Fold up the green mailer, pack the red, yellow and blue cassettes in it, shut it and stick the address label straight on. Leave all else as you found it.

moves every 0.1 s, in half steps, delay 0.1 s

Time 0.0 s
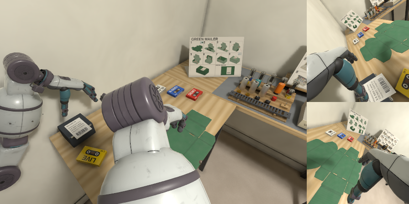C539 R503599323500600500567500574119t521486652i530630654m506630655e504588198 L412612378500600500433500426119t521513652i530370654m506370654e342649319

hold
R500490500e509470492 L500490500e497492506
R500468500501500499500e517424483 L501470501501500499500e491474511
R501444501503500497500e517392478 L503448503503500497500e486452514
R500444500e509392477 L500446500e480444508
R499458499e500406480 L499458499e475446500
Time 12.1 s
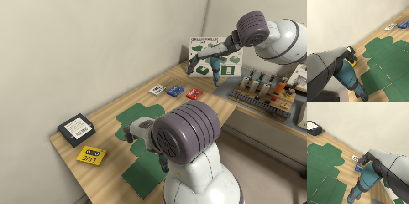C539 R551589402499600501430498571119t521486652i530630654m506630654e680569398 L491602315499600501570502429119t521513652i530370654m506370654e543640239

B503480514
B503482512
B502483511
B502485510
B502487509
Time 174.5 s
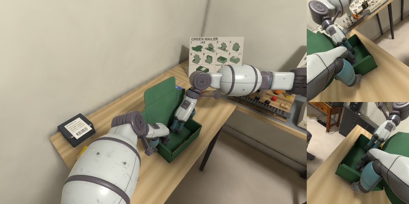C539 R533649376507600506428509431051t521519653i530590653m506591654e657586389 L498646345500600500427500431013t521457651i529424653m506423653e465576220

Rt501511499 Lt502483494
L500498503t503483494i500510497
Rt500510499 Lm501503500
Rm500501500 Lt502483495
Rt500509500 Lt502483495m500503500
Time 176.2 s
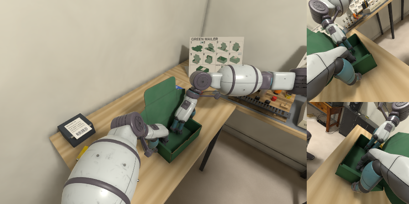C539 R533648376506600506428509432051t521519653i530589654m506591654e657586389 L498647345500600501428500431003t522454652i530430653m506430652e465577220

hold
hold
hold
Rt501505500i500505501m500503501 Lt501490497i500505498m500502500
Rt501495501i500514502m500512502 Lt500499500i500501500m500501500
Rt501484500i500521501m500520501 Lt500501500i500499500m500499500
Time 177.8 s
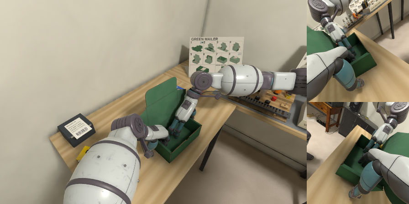C539 R533648376505600506428508432103t521498653i530624653m506618653e658586389 L498648345500600501427501431050t522481653i529413653m506408653e466578220

Ri500494501 Lt500507500i501460496m501477499
Ri500495501 Lt499502501i501467495m500479499
Ri500496500m499509501 Lt500503501i500497500m500477499
Rm499507501 Lt499507501i499511504m499479499
Ri500499500m499504502 Lt499511500m499480499
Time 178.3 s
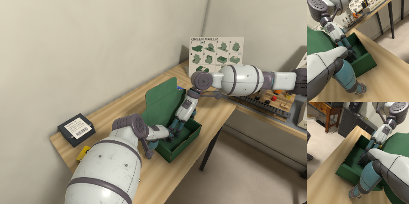C539 R533648376504600506427507431102t521498653i530616655m506625654e659586389 L498649346500600501428500431097t522494653i531371651m507382652e466578221

Ri500502500m500502502 Lt499513499
Rm500501501 Lt499512499i500503501m499488500
Ri500502500m500500501 Li500504501m499494500
Rm499499501 Lt500503500m499498501
R499504499m499498501 L501504501t500499500i500505501m499501501
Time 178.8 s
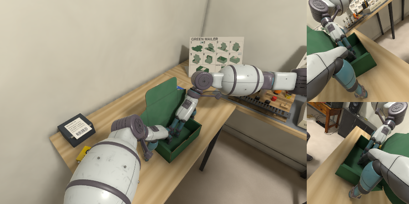C539 R533648376503600505427506432102t521498653i530617655m506623655e659586389 L498649345501600502428502431112t521507653i530379654m506370653e466579220

R500474500m499498501 L500476500i500505501m499504501
R500440500m500497500 L500442500t501497500i500504501m500506501
R499410499m501496499 L500412500t500496500i500500501m500509501e483450500
R506406494 L506410494i500498500m501508501e483450500
R509408497500502497500 L504412496t500498500m501506500e484456498
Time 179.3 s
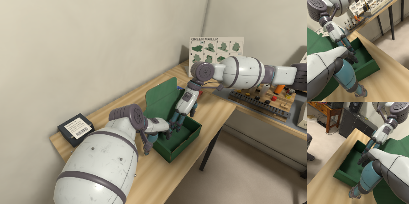C539 R533634376507600507428510431100t521498653i530618655m505619655e658582391 L498635346500600501427500431102t521503653i530384655m505377655e464573219

R524426513499510499500 L494424483499498499500
R548448534499522501500 L476436462499492499500
R572470550499532501500e596452501 L458458437499486499500m500501500
R586486556499536501500 L447480420499482499500
R582498563500538503500 L430498423500480500500
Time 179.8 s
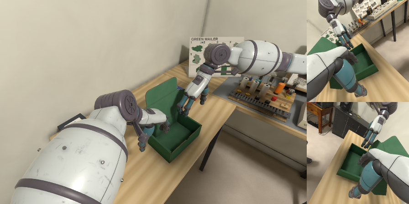C539 R544618384507600506417509445100t521498653i530618655m506618655e669572394 L492618336500600500432500426100t521502653i530382655m506382654e460564211

R569508573500540503500 L413512440500480500500e499488425
R549510587500540503500 L397516464499480499500e499486450
R532514598499540501500 L390518482497480500500
R518518603499538501500 L391522498497480500500
R508518602500538503500 L392522508500480500500
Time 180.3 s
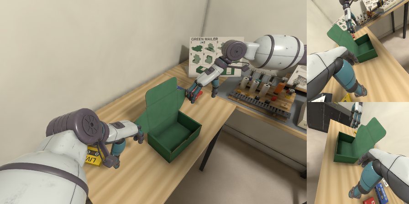C539 R559620405506600503403507478100t521498653i530618655m506618655e690562391 L468620324500600500447500415100t521502653i530382655m506382654e459560193

R492516600501540504500 L394520520500480500500
R471516596501540504500 L395520533499480501500e495502541
R454518593503540503500e450524512 L399524543500480503500e497502554
R443518590501540501500 L399524546500482503500e498504558
R437512590503540503500 L408528543500482503500e502510557
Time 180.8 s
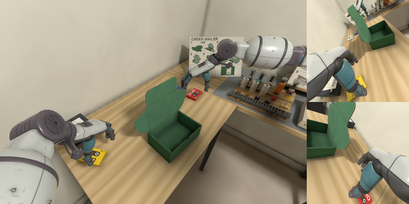C539 R553624430505600500401504514100t521498653i530618655m506618655e686565391 L441625331501600500463500407100t521502653i530382655m506382654e459562200

R437516584501540504500 L425546535500480503500e505518551
R437514584501540504500 L452552522501482501500e507520533
R437514587503538503500 L479548510501488501500
R443522579503538503500 L497536503500494503500
R453536563503538503500
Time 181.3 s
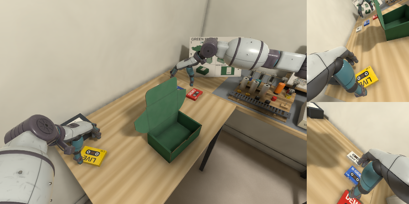C539 R537627453502600498412503547100t521498653i530618655m506618655e666572394 L427635338501600500476500403100t521502653i530382655m506382654e460566211

R467546541504534501500
R484548518504526501500
R494536503504514501500
R499518499
R497504497
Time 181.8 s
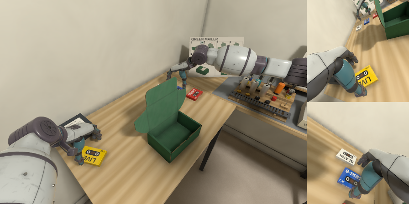C539 R532637461500600499425501566100t521498653i530618655m506618655e655579393 L427636338500600500477500403100t521502653i530382655m506382654e460566211

hold
R499502499500500500500
hold
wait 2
L503500500
hold
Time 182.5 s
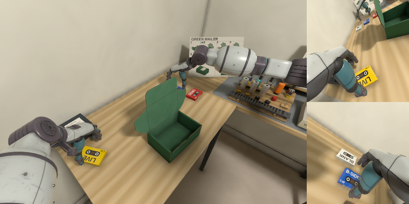C539 R532637460500600500425500566100t521498653i530618655m506618655e655579393 L427636338500600500477500403100t521502653i530382655m506382654e460566211

hold
hold
R504518504t500503500i500497500m500497500 L499518501t500495500i500502500m500503500
R508534506t500504500i500495500m500496500 L499536501t500494500i500504500m500505500
R507544504t500504500m500496500 L501544501t500494500
R503538503t500504500i500495500m500495500 L500536503t500495500i500504500m500505500
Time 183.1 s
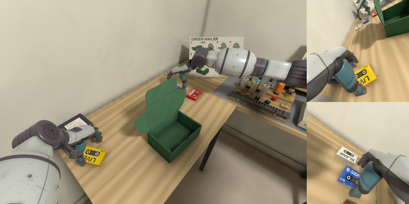C539 R533642461500600500425500566093t521501653i530614655m506615655e655580392 L427641338500600500477500403092t521497653i530385655m506385654e461568212

R501534501t500504500i500495500m500495500 L499532501t500495500i500504500m500505500
R503530500t500504500i500495500m500495500 L500530500t500495500m500505500
R500518500t500504500i500495500m500495500 L501518499t500495500i500504500m500505500
Rt500504500i500495500m500495500 Lt500495500i500504500m500505500
Rt500504500i500495500m500495500 Lt500495500i500504500m500505500
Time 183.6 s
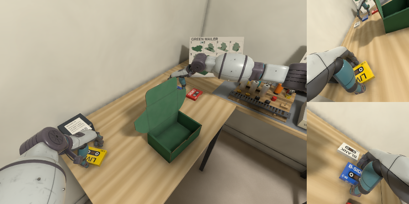C539 R533648461500600500425500566081t521507653i530607655m506608655e655583391 L427648338500600500477500403079t521491653i530391655m506393655e463572213

Rt500504500i500495500m500495500 Lt500495500i500504500m500505500
Rt500504500i500495500m500495500 Lt500496500i500504500m500505500
Rt500504500i500495500m500495500 Lt500496500i500504500m499505500
Rt500504500i500495500m500495500 Lt500501500i500504500m499500500
Rt500499500i500499500m500495500 Li500504500
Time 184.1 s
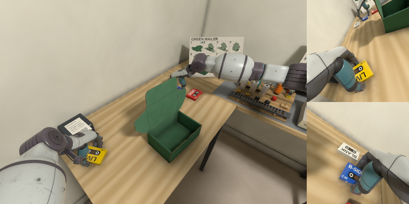C539 R533649461500600500425500566068t521512653i530600655m506601655e655583391 L427648338500600500477500403068t521486653i529397655m506399655e463572213

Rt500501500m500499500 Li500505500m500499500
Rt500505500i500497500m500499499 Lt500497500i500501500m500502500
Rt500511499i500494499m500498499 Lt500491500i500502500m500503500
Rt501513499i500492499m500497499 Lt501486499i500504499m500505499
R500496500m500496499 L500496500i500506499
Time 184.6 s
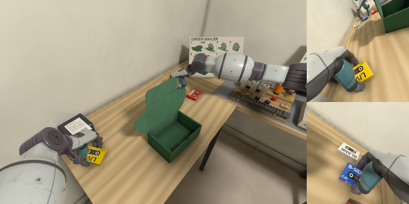C539 R533649461500600500425500566066t521513653i530599654m506599654e655583391 L427648338500600500477500403066t521486653i530398655m505399655e463572213

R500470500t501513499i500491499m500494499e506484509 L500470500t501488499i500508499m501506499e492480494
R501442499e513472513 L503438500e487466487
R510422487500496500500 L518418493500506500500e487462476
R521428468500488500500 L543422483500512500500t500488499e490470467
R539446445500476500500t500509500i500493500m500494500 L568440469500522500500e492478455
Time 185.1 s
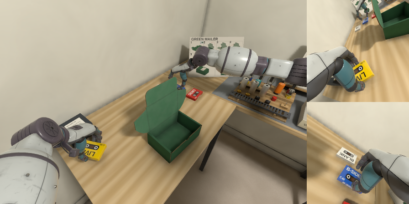C539 R534637460500600500424500565049t522523652i530591654m506594654e657578393 L429635337499600500474500403065t522485653i530399654m506399654e461567211

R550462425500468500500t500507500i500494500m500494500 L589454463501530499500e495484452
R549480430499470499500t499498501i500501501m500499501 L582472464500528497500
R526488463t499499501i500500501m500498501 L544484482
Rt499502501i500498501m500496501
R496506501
